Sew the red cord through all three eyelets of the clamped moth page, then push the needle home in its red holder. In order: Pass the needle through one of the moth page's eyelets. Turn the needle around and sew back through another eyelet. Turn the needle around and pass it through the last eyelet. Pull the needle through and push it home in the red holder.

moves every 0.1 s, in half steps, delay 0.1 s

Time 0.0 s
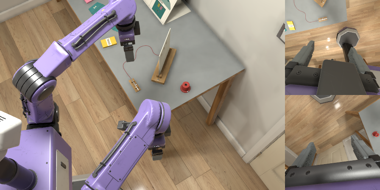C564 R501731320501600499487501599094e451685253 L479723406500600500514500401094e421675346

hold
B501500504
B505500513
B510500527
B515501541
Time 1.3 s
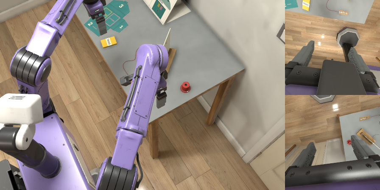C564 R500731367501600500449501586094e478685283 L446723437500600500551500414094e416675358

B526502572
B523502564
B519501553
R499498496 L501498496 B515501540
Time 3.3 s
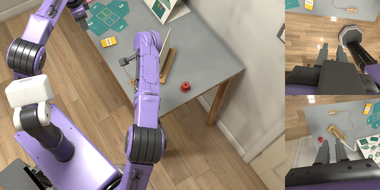C564 R496746406496593536445468577020e496681303 L433745447508600497538494408026e411675368

R529558540545524510500 L557592488500550488500
R529558540545524510500 L557592488498550487500e508510536
R529558540545524510500 L559590489498548487500
R531560540543524510500 L557590488498548487500
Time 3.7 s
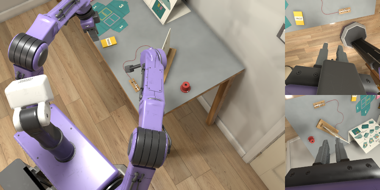C564 R500756412497581558458446573020e498681302 L442760445513599493510492401026e412677373

R532558538543524510500 L559590487500548488500
R532558538543526510500 L557592486500550488500
R532558538545526510500 L557592486500550490500
R532558536545526510500 L557592488498550489500e519530561
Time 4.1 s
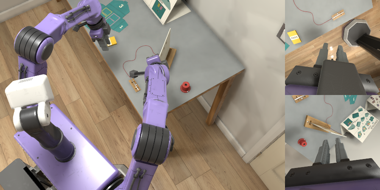C564 R505765419502565576470428563020e500684306 L451775443517598488481492402026e413680382

R532558536545524510500 L557590488498550489500e523536561
R534558535543524510500 L557592488498550487500e523540563
R534556535543524510500e517558564 L557590486500550488500e523544563
R534556535543524510500 L555592486500548488500e525550562
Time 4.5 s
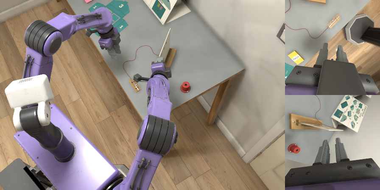C564 R510773424508548587481415549020e503689312 L460788441518597483457492410026e417685390

R532554534545524508500 L553590487500548488500e528556560
R530554536545524510500e531590565 L549594489498548487500e528562560
R528552538545526510500e546606559 L543596490498550487500
R522552545543526510500e555622553 L532602492498548487500
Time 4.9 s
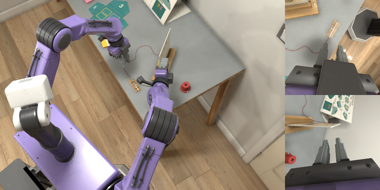C564 R515782430518526595491404528020e505701323 L468803439519595477434495425026e421693400

R516552548543526510500e546634549 L520602493500546490500
R508544544537522507500e525622543 L509590496499538492500
R501534537530516505500e510600532 L500568498501530494500
R498520522520510504500e503564519 L500540500501518494500
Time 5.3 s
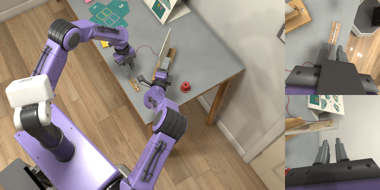C564 R517790437530506595499400506020e513721331 L472819438517594471417498444026e425705409

R498508510
L498504498
L498500498500500500500
hold
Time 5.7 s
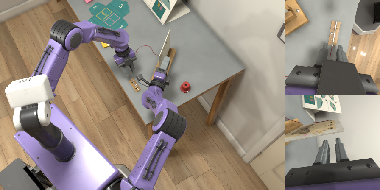C564 R517792440533500594500400500020e514729334 L472823438518594471414500449026e425709411

L500500500
L500506500
R500500500 L500520500
L498538500
L496556499500498500500
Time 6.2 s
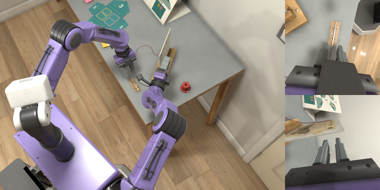C564 R517792439533500594500400500020e514729334 L471824438517594471414500449026e426711412

L496558499
L498550500
L500532500
hold
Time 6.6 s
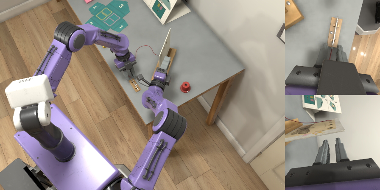C564 R517792440533500594500400500020e514729334 L471832438518594470414500449026e426716414

L500506500
hold
hold
hold
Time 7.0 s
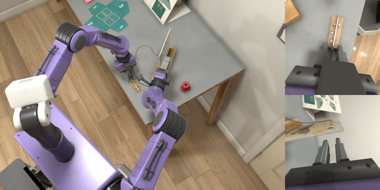C564 R517792440533500594500400500020e514729334 L471835438518594471414500448026e427717415

L500500500500500500474
hold
hold
hold
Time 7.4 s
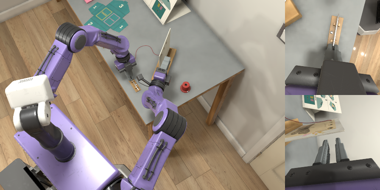C564 R517792440533500594500400500020e514729334 L471835438518594471414500448004e427717415

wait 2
L500486500
L500472500
L503450505500496500500
L506436511500492500500
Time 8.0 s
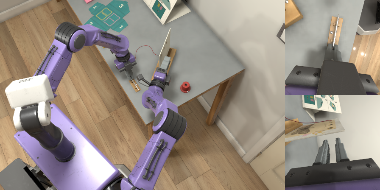C564 R517792440533500594500400500020e514729334 L471832438518594471414500448003e426716415

L514428525500480500500
L519430540500468500500e497468483
L525432551498458500500
R500500502 L526436558498454500500
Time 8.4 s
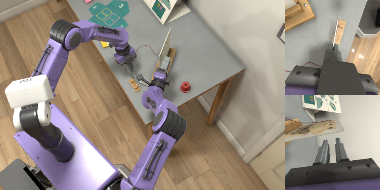C564 R517792440533500594500400500020e514729334 L473821442521594473421500439003e424710412

R502500509500498500500 L528436558500454500500
R504500521500496500500 L526436560500454500500
R509498538500490500500 L528436560500454500500
R512498555500486500500 L528436560500452500500
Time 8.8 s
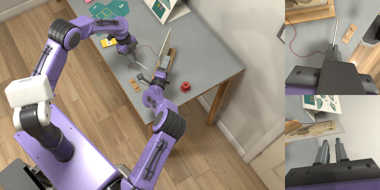C564 R517792441532500595500400500020e514730334 L477811452527594479440500420003e424707410

R514498566500484500500 L528438558500452500500
R516500568498484500500 L528438560500452500500
R513500561498486500500 L528438556500454500500
R512500555498488500500 L529442552500456500500
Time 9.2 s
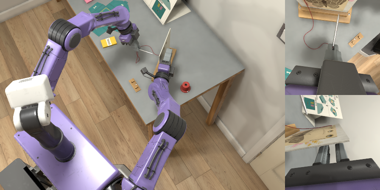C564 R520792452524500597500400500020e514736335 L482801462532594487463500407003e425705409

R507498548500492500500 L540456536500468500500
R505498542e491542506 L550472517500480500500
R502498535e493542505 L552486504e519514497
R503500527e495538503 L545496496e528518493
